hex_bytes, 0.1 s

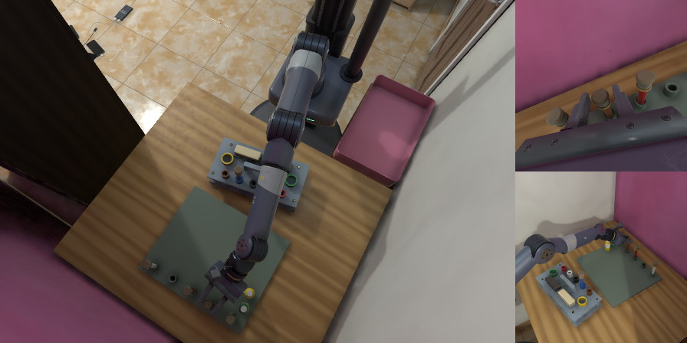R -133 1008 -39, -57 50 -66, -76 0 65, 39. Base. Camera 1116, 1 94 34, 100 -1 0

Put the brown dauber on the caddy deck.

800800800800800800AFF800800800
